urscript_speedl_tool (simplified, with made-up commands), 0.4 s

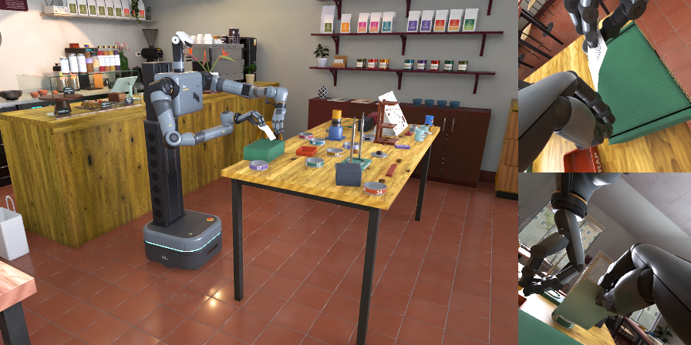R 18 432 2127, 74 57 -35, 52 -82 -24, 0, tips 16 42 123, 24 54 125, 6 55 124, -13 49 121. L 108 486 2190, 12 98 18, 22 -20 95, 0, tips 14 -40 122, 24 -51 124, 6 -51 125, -13 -52 121. Base. Camera 615, 0 32 95, 100 0 0

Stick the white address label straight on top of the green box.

right: speedl(in_tool([0.000, -0.001, -0.004, 0.00, 0.00, 0.00]), a=5)
right: rq_move(255)
right: set_thumb([0.000, 0.000, 0.000])
right: set_index([0.000, 0.000, 0.000])
right: set_middle([0.000, 0.000, 0.000])
right: set_ring([0.000, 0.000, 0.000])
left: speedl(in_tool([0.000, 0.000, 0.000, 0.00, 0.00, 0.00]), a=5)
left: rq_move(255)
left: set_thumb([-0.002, -0.002, 0.001])
left: set_index([0.000, 0.006, -0.002])
left: set_middle([0.000, 0.000, 0.000])
left: set_ring([0.000, 0.000, 0.000])
set_base([0.000, 0.000, 0.000])
